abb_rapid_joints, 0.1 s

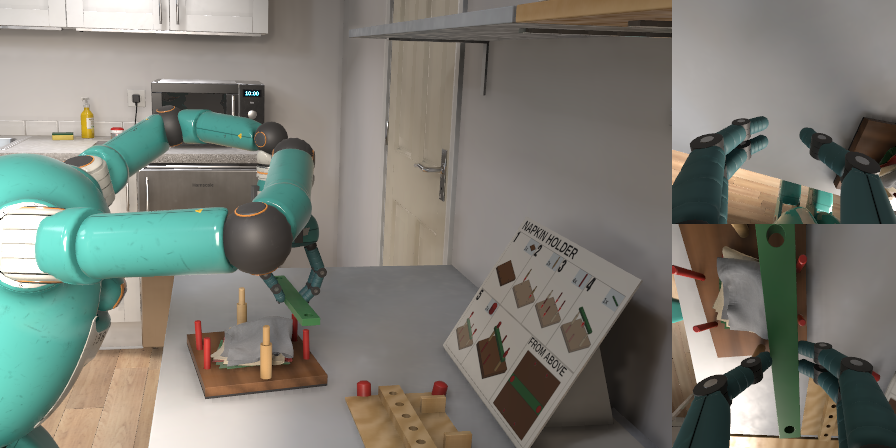R joints 114 56 -61 107 99 -102 73, 470 -92 152, 1 0 -100, 100 9 0, 24, tips 0 -20 145, 12 21 146, -12 21 146. L joints 128 89 -89 112 -73 88 -26, 471 290 144, -1 0 -100, 26 -97 -1, 34, tips 0 26 146, 12 -25 147, -12 -25 146. Torso joints 363. Base. Camera 295 -1336 559, 19 96 -22, 98 -19 3
T_ROB_R: MoveAbsJ [114.2,55.6,-60.8,107.1,99.1,-102.0,73.3], vmax, fine, tool0;
T_ROB_R: g_MoveTo 24.3;
T_ROB_R: Set_thumb [0.0,-20.4,145.0];
T_ROB_R: Set_index [11.5,20.8,146.5];
T_ROB_R: Set_middle [-11.5,21.2,146.2];
T_ROB_L: MoveAbsJ [127.5,89.4,-88.8,112.0,-72.6,87.9,-25.9], vmax, fine, tool0;
T_ROB_L: g_MoveTo 33.9;
T_ROB_L: Set_thumb [0.0,26.0,145.5];
T_ROB_L: Set_index [11.5,-24.9,146.7];
T_ROB_L: Set_middle [-11.5,-25.0,146.3];
Set_torso [363.2];
Set_base [0.0,0.0,0.0];

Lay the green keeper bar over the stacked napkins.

T_ROB_R: MoveAbsJ [115.1,53.0,-60.7,109.9,99.9,-101.8,78.4], vmax, fine, tool0;
T_ROB_R: g_MoveTo 9.7;
T_ROB_R: Set_thumb [0.0,-1.7,137.6];
T_ROB_R: Set_index [11.5,5.5,141.5];
T_ROB_R: Set_middle [-11.5,7.9,141.8];
T_ROB_L: g_MoveTo 34.1;
T_ROB_L: Set_thumb [0.0,26.3,145.3];
T_ROB_L: Set_index [11.5,-24.7,146.8];
T_ROB_L: Set_middle [-11.5,-25.2,146.2];
